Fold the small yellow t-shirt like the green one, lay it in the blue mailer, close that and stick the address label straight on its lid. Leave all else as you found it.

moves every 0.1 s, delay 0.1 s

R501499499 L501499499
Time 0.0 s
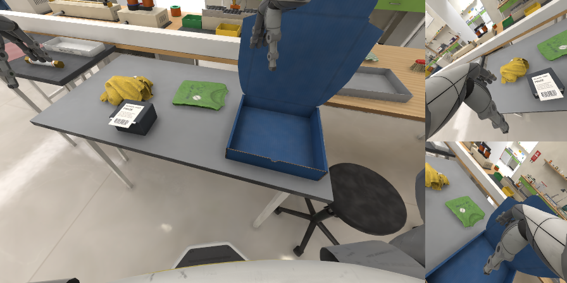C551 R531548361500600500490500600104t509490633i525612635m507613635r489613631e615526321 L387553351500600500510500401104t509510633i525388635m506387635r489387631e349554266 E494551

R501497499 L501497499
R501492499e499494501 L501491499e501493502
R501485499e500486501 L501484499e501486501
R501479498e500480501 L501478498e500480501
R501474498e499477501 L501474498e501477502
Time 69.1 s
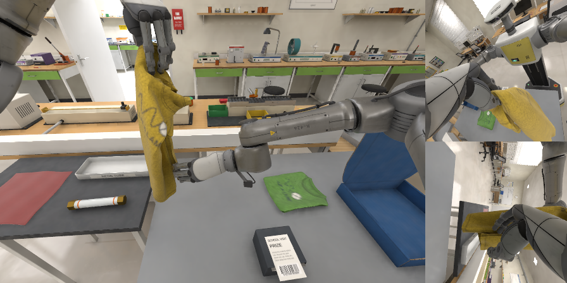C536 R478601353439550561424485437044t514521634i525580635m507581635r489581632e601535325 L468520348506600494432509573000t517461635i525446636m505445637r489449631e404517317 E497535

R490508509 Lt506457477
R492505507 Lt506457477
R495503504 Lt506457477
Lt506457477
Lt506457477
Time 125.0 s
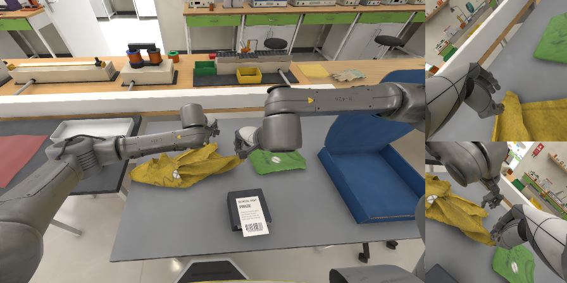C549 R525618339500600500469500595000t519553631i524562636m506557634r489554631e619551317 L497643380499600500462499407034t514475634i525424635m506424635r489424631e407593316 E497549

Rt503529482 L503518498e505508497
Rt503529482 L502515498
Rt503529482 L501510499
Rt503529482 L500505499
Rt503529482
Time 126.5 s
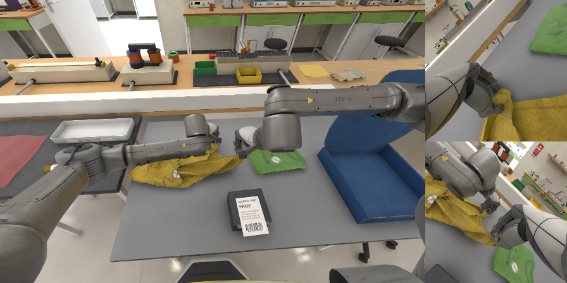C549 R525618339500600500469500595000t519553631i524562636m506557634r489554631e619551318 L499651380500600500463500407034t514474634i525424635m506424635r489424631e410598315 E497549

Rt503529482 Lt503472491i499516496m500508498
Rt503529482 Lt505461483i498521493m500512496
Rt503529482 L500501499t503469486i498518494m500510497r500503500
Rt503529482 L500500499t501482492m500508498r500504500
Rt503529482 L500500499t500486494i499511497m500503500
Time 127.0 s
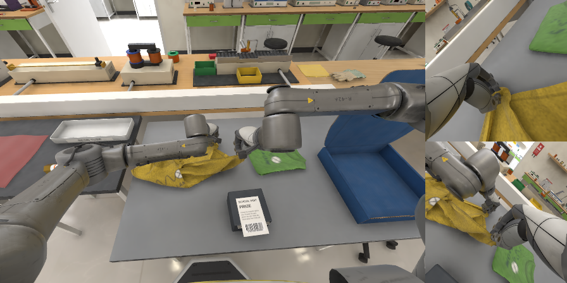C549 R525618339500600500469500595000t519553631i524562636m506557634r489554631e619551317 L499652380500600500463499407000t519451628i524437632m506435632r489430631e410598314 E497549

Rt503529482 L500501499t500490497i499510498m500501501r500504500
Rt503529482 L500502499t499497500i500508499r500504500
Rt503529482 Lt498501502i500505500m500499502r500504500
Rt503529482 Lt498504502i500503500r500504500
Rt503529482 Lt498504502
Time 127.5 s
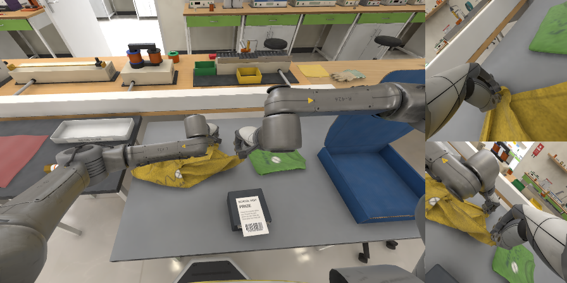C549 R525618339500600500469500595000t519553631i524562636m506557634r489554631e619551318 L499652380500600500463500407000t519452630i524437634m506437633r489436631e410598315 E497549

Rt503529482 L499503498t498505502i500501500r500501500
Rt503529482 Lt498509503i501498501m500499501r500497500
Rt503529482 L499502498t498507503i500498501r500499500
Rt503529482 Lt499499500i500502499m500501500r500502500
Rt503529482 Lt500490497i499507498m500504499
Rt503529482 Lt501488495i499508497m500505498
Rt503529482 Lt502478490i498513495m500507497
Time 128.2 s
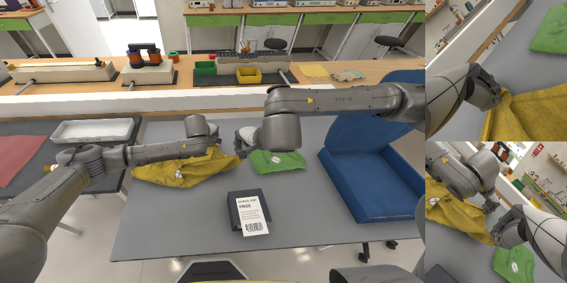C549 R525618339500600500469500595000t519553631i524562636m506557634r489554631e619551318 L499652380500600500463500407000t518454632i524439634m507438634r489440631e410598315 E497549

Rt503529482 L499502499t504469483i497519491m499509496r500501500
Rt503529482 Lt504469483i497520491
Rt503529482 Lt504469482r500501500
Rt503529482 Lt504469482i497521491m500506497r500502500
Rt503529482 Lt503470483i495521491m500507497
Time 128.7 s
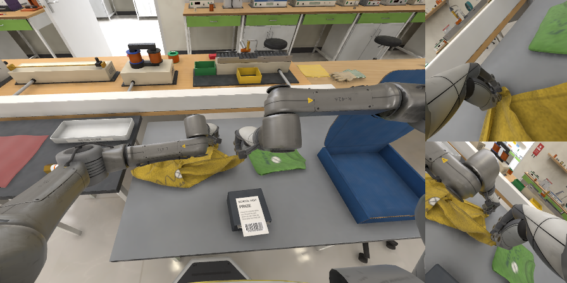C549 R525618339500600500469500595000t519553631i524562636m506557634r489554631e619551318 L499652380500600500463500407000t519450631i527439634m506442633r489441631e410598315 E497549

Rt503529482 Lt503471483
Rt503529482 Lt503472484i491517492m500508497r500501500
Rt503529482 Lt503472484i492520491m500509497r500501500
Rt503529482 Lt503472484
Rt503529482 Lt503472484r500502500
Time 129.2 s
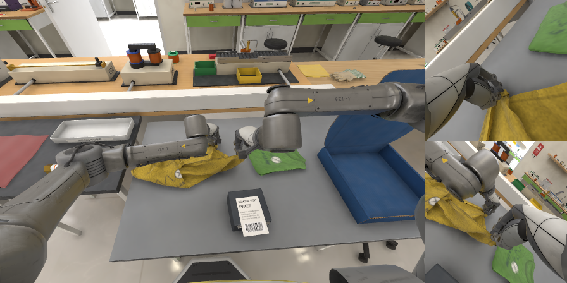C549 R525618339500600500469500595000t519553631i524562636m506557634r489554631e619551318 L499652380500600500463500407000t519448630i530441635m506441634r489443631e410598314 E497549

Rt503529482 Lt503472483m500510495
Rt503529482 L499501499t503472483
R499498499t503529482 L499496499t503472483
R499497498t503529482 L498490499t503472483
R498495497501499500500t503529482 L497482500t503472483
R497494496t503529482 L497476500t503472483
R496493496500499499500t503529482 L496472499t503472483
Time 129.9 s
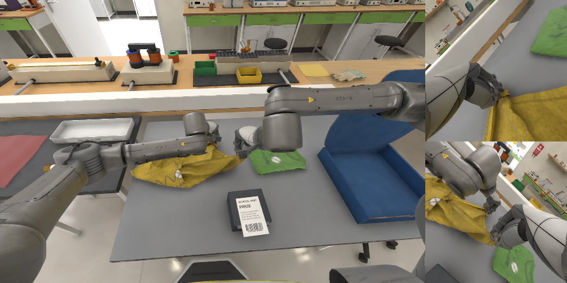C549 R524617338500600500469500595000t519553631i524562636m506557634r489554631e618550317 L498648380500600500463500407000t519447630i531441635m506441634r489445631e409596315 E497549

R495491496500498500500t503529482 L495471499t503472483
R494490497501498501500t503529482 L493471500501500499500t503472483
R493490497502498501500t503529482 L492471500502500499500t503472483e489484504
R491488496503498501500t503529482 L490471500503500499500t503472483
R490487496503498501500t503529482 L487472500503500499500t503472483i490520491
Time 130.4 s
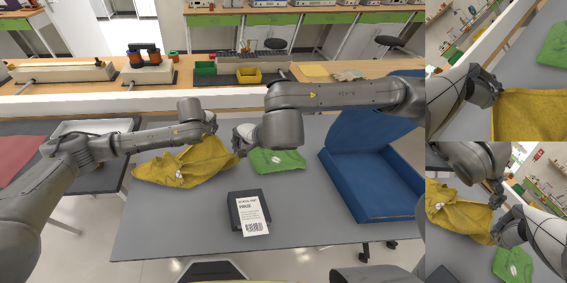C549 R522612337499600502466498594000t519553631i524562636m506557634r489554631e617548319 L495633380501600502463502407000t519447630i531441635m506441634r489445631e405589317 E497549

R489487496502497501500t503529482 L485473500t503472483
R488486496502497501500t503529482 L484473500502501499500t503471483i490520491
R488485497503497501500t503529482 L483473501503500499500t503471483
R487485496503498501500t503529482 L482474500502500499500t503471483r499501500
R486484496503498501500t503529482 L482474500502500499500t503472483i493524488m500511495
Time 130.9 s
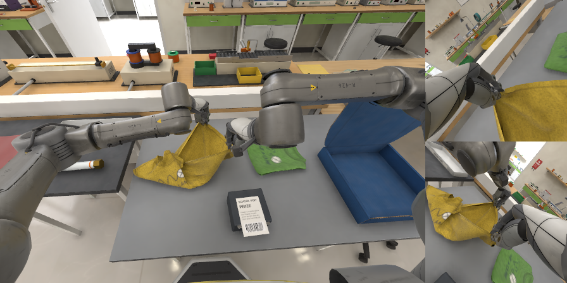C549 R516605336497600507461493592000t519553631i524562636m506557634r489554631e613545322 L488618381503600507463508408000t519446631i528439636m506441634r489445631e396582316 E497549

R485483496503497501500t503529482i496475488 L481474500503500499500t503472483r500501500
R486483496502497501500t503529482 L481474500503500499500t503472483e483483495
R486483496502498501500t503529482 L481474500502500499500t503472483
R485482497503498501500t503530482 L481474499502500499500t503472483
R485481497503497501500t503530482i493477489 L481474498502500499500t503472483
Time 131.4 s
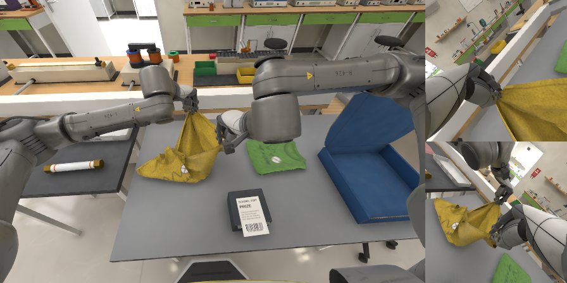C549 R508596334495599511457488590000t519553631i527560635m506557634r489554631e607541326 L478604382505599512463513408000t519446631i526438636m507441634r489446631e387574313 E497549

R486481496502497501500t503530482 L481473499502500499500t503472483
R487482496502498502500t504530482 L483473499503500499500t503472483
R487481497503498502500t503530482m500490495r500499500 L484473498t503472483
R487480497503498501500t503530482 L485473497502500499500t503472483
R488480497502498501500t503530482 L485473498502500499500t503471483
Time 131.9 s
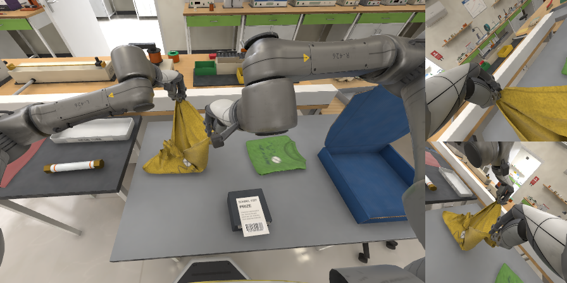C549 R501586333492598516454482587000t519553631i528560636m506557634r489554631e600535329 L468590382507598516463518409000t519446631i526438636m507441634r489446631e379566309 E497549

R488480497502498501500t503530482i493476489m499489495 L484473498502500500500t503471483
R488479496502498502500t504530481 L485473497502500500500t503471483i494527488
R488478496502498502500t504530481i493475488 L486473497502500499500t503471482i494527487
R487478497502498501500t504531481 L486473498502500499500t503471482m499512494r500501500e490483492
R487478497502498501500t504531481 L485473498502500499500t503471482
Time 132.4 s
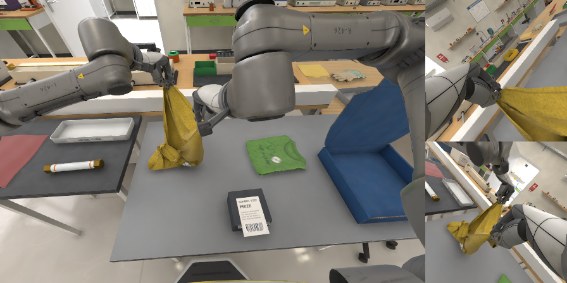C549 R494575332489598519451478584000t519553632i525562636m505556634r489553631e594528331 L459576381508598520463522410000t519446631i527437637m507441635r489446631e372558304 E497549

R487477497502498501500t504531481 L484473497502500499500t503471482
R488476497502498501500t504531481m501490495r500499500 L485472497502500499500t503471482
R488475496503498502500t504531481 L486472497502500500500t503471482
R488475496t504531481 L486473497503500500500t503471482
R488475497502499501500t504531481 L486473497503500499500t503471482
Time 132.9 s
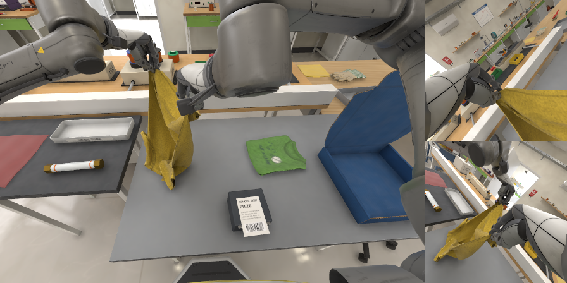C549 R486562332486596522448474581000t519553632i527561636m507556634r489553631e588521331 L451561381510597524464526410000t519446631i527437637m506441635r489447631e367549299 E497549

R487474497502498502500t504531481 L486472497502500499500t503471482
R487473497502498502500t504531481 L486472497502500499500t503471482
R488473497502498502500t504531481 L486473497502500499500t503471482
R488473497502498502500t504531481 L486473497502500499500t503471482
R488472497503498501500t504531481 L487472496502500500500t503471482
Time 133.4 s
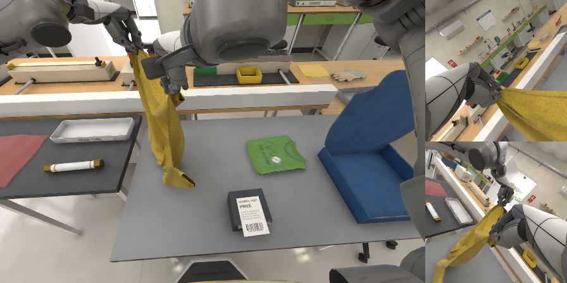C549 R479548331483595525446470579000t519553632i527561636m507556635r489553631e582513331 L443547380512595528464530412000t519446631i527437637m506441635r489447631e363542293 E497549

R488472497503498501500t504531481 L486472496502500500500t503471482
R488471496502498502500t504531481 L486473496502499499500t503471482
R488471497502498502500t504531481 L487472496503499499500t503471482e496487491
R488471497502498502500t504531481 L487473496t503471482
R489472497502498502500t504531481 L488475496502500499500t503471482
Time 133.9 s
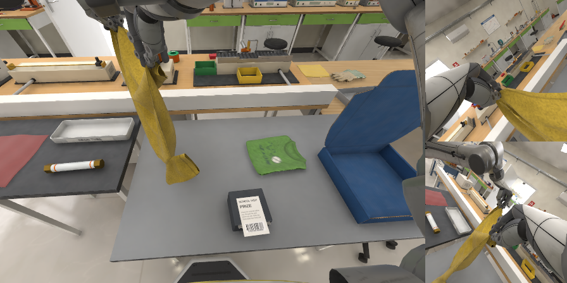C549 R471533330480594528444466575000t519553632i527561636m507556635r489553631e576505329 L435532378513594532465535413000t519446631i527437637m506441635r489447631e360535288 E497549

R490475497t504531481 L490477496502500499500t503471482
R492480498502499501500t504531481 L492482497502500500500t503471482
R495486498t504531481 L495487497t503471482
R499492498501499501500t504531481 L498492498t503471482
R501497499t504531481 Lt503471482
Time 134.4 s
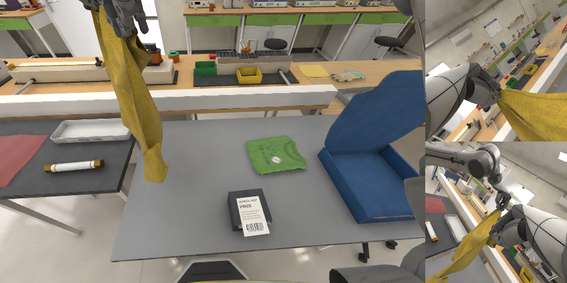C549 R465521329478593530443463573000t519553632i527561636m507556635r489553631e571499327 L429522377514593535465537414000t519446631i527437637m506441635r489447631e359530285 E497549

Rt504531481 Lt503471482
Rt504531481 Lt503471482
Rt504531481 Lt503471482
Rt504531481 Lt503471482
R502499498t504531481 L503499498t503471482
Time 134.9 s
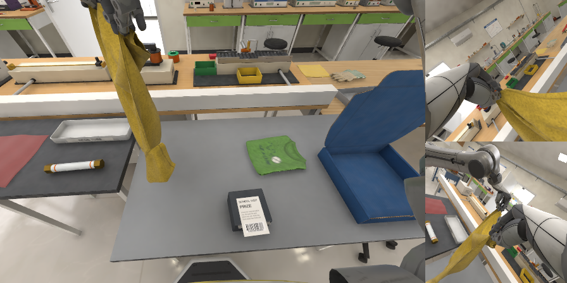C549 R465521329477593530443462573000t519553632i527561636m507556635r489553631e571499327 L428521377514593535465537414000t519446631i527437637m506441635r489447631e359530285 E497549

R503499498t504531481 Lt503471482
R503499498t504531481 L503498498t503471482
Rt504531481 Lt503471482
Rt504531481 Lt503471482
Rt504531481 Lt503471482
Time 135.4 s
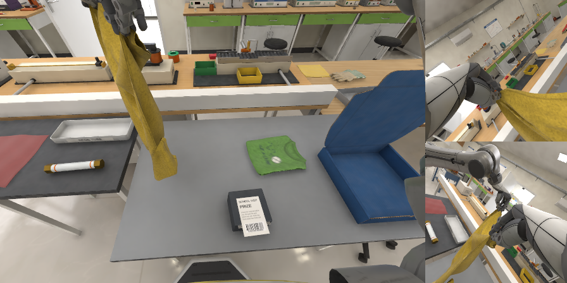C549 R465520329477593530443462573000t519553632i527561636m507556635r489553631e572499327 L429521377514593535465537414000t519446631i527437637m506441635r489447631e359530285 E497549

Rt504531481 Lt503471482
Rt504531481 Lt503471482
Rt504531481 Lt503471482 E511492
Rt504531481 Lt503471482 E530478
Rt504531481 Lt503471482 E546465
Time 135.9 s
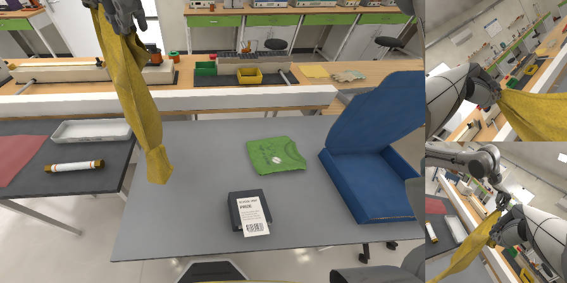C548 R466521329477593530443462573000t519553632i527561636m507556635r489553631e572499326 L430521378514593534464537414000t519446631i527437637m506441635r489447631e360530286 E498548

Rt504531481 Lt503471482 E545466
Rt504531481 Lt503471482
Rt504531481 Lt503471482
Rt504531481 Lt503471482
Rt504531481 Lt503471482
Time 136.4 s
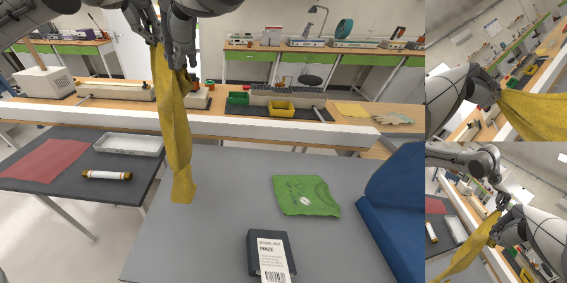C540 R485523332483593534458462582000t519553632i527561636m507556635r489553631e589502309 L458524386520593531449537422000t519446631i527437637m506441635r489447631e372533309 E508540

Rt504531481 Lt503471482
Rt504531481 Lt503471482
Rt504531481 Lt503471482
Rt504531481 Lt503471482
Rt504531481 Lt503471482
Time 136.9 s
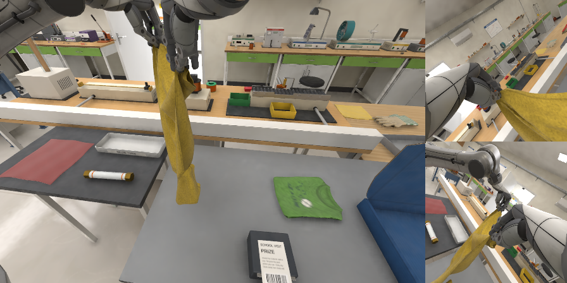C540 R485523332483593534458462583000t519553632i527561636m507556635r489553631e589502309 L459524387520593531449537423000t519446631i527437637m506441635r489447631e372533310 E509540

Rt504531481 Lt503471482
Rt504531481 Lt503471482
Rt504531481 Lt503471482
Rt504531481 Lt503471482
Rt504531481 Lt503471482
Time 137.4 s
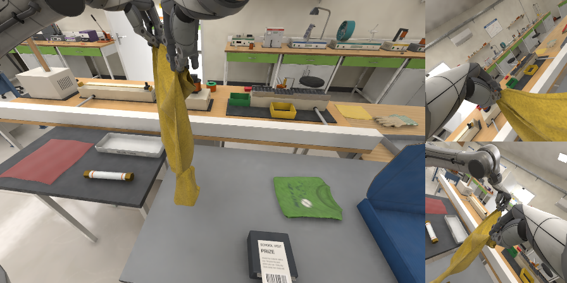C540 R485523332483593534458462583000t519553632i527561636m507556635r489553631e589502309 L459524387520593531449537423000t519446631i527437637m506441635r489447631e372533310 E509540

Rt504531481 Lt503471482
Rt504531481 Lt503471482
Rt504531481 Lt503471482
Rt504531481 Lt503471482
Rt504531481 Lt503471482
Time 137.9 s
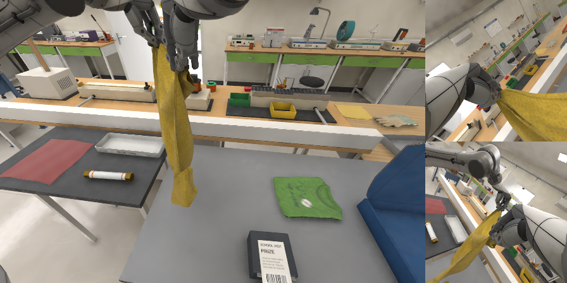C540 R485523332483593534458462583000t519553632i527561636m507556635r489553631e589502309 L459524387520593531449537423000t519446631i527437637m506441635r489447631e372533310 E509540

Rt504531481 Lt503471482
Rt504531481 Lt503471482
Rt504531481 Lt503471482
Rt504531481 Lt503471482
Rt504531481 Lt503471482
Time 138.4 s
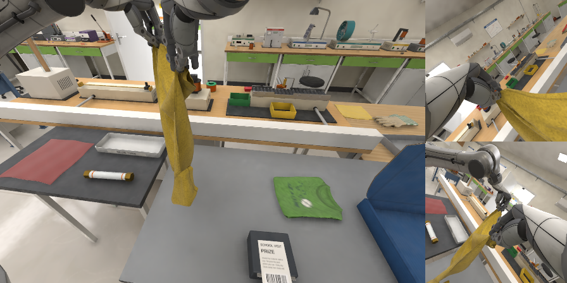C540 R485523332483593534458462583000t519553632i527561636m507556635r489553631e589502309 L459524387520593531449537423000t519446631i527437637m506441635r489447631e372533310 E509540

Rt504531481 Lt503471482
Rt504531481 Lt503471482
Rt504531481 Lt503471482
Rt504531481 Lt503471482
Rt504531481 Lt503471482
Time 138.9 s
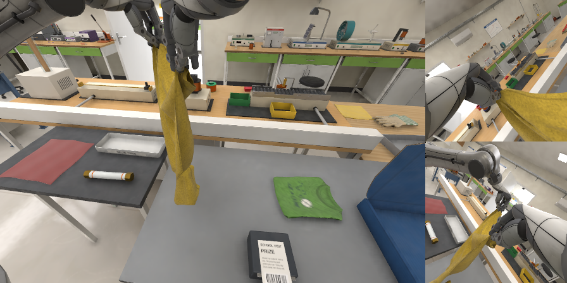C540 R485523332483593534458462583000t519553632i527561636m507556635r489553631e589502309 L459524387520593531449537423000t519446631i527437637m506441635r489447631e372533310 E509540

Rt504531481 Lt503471482
Rt504531481 Lt503471482
Rt504531481 Lt503471482
Rt504531481 Lt503471482
Rt504531481 Lt503471482
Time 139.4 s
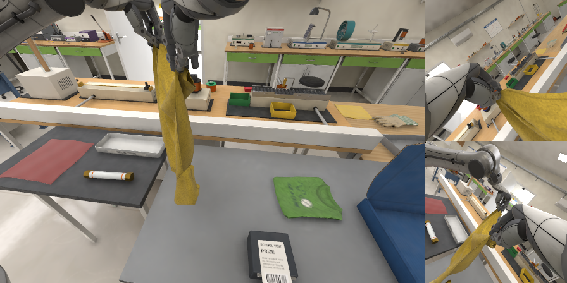C540 R485523332483593534458462583000t519553632i527561636m507556635r489553631e589502309 L459524387520593531449537423000t519446631i527437637m506441635r489447631e372533310 E509540

Rt504531481 Lt503471482
Rt504531481 Lt503471482
Rt504531481 Lt503471482
Rt504531481 Lt503471482
Rt504531481 Lt503471482
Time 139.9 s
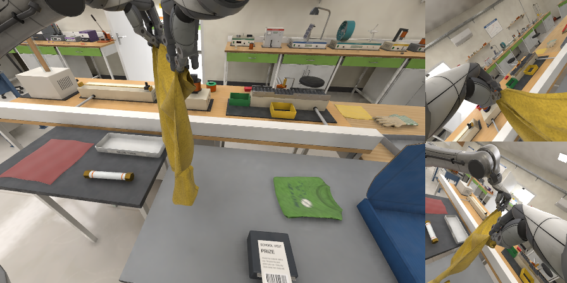C540 R485523332483593534458462583000t519553632i527561636m507556635r489553631e589502309 L459524387520593531449537423000t519446631i527437637m506441635r489447631e372533310 E509540

Rt504531481 Lt503471482
Rt504531481 Lt503471482
Rt504531481 Lt503471482
Rt504531481 Lt503471482
Rt504531481 Lt503471482
Rt504531481 Lt503471482
Rt504531481 Lt503471482
Rt504531481 Lt503471482
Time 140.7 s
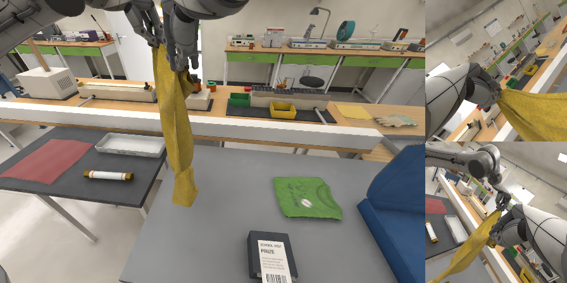C540 R485523332483593534458462583000t519553632i527561636m507556635r489553631e589502309 L459524387520593531449537423000t519446631i527437637m506441635r489447631e372533310 E509540

Rt504531481 Lt503471482
Rt504531481 Lt503471482
Rt504531481 Lt503471482
Rt504531481 Lt503471482
Rt504531481 Lt503471482
Rt504531481 Lt503471482
Rt504531481 Lt503471482
Rt504531481 Lt503471482
Rt504531481 Lt503471482
Rt504531481 Lt503471482
Rt504531481 Lt503471482
Rt504531481 Lt503471482
Rt504531481 Lt503471482
Rt504531481 Lt503471482
Rt504531481 Lt503471482
Rt504531481 Lt503471482
Rt504531481 Lt503471482
Rt504531481 Lt503471482
Rt504531481 Lt503471482
Rt504531481 Lt503471482
Rt504531481 Lt503471482
Rt504531481 Lt503471482
Rt504531481 Lt503471482
R498500498t504531481 L500500500t503471482
R495501498499500500500t504531481 L499501501t503471482
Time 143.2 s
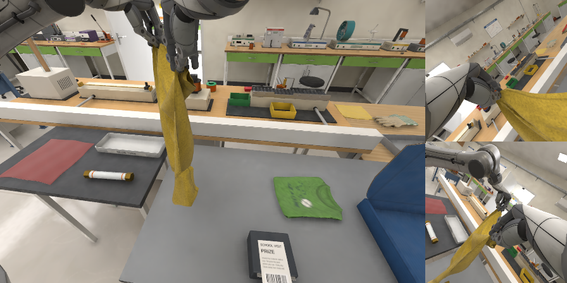C540 R485523332483593534458462583000t519553632i527561636m507556635r489553631e589502309 L459524387520593531449537423000t519446631i527437637m506441635r489447631e372533310 E509540

R490503499498499499500t504531481 L498502503499500500500t503471482
R485504499498498499500t504531481 L496503504t503471482
R482505499498498499500t504531481 L495504506499500501500t503471482
R480505499498498499500t504531481 L495505507499500502500t503471482
R479505498498498499500t504531481 L496505507498500501500t503471482
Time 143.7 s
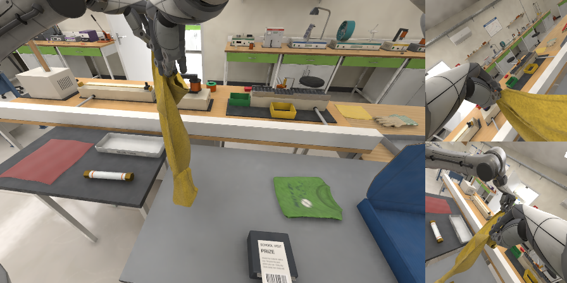C540 R479526332484594530456466583000t519553632i527561636m507556635r489553631e582502311 L457526389520593530449536422000t519446631i527437637m506441635r489447631e372534310 E509540

R480505498498498499500t504531481 L495505506498500501500t503471482
R480506498498498499500t504531481e478507508 L494505507t503471482
R479507499498498499500t504531481i493475488 L495505507499500502500t503471482
R479506499497498499500t504531481 L495506507498500502500t503471482
R479506499497498499500t504531481 L495505507t503471482
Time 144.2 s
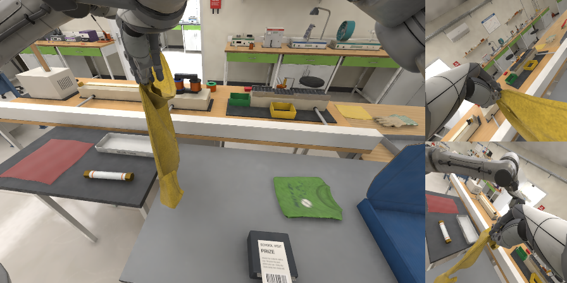C540 R467529332486596525452471583000t519553632i527561636m507556635r489552631e571503315 L454530394518595527448532421000t519446631i527437637m506441635r489447631e373535311 E509540

R479505499498497499500t504532481 L494504507499500501500t503471482
R479505498498497499500t504532480 L494505507498500501500t503471482
R481505498498498499500t504532480 L496505506t503471482
R483505498498498499500t504532480m499489494 L496504506499499501500t503471482
R486504499t504532480 L497503505t503471482
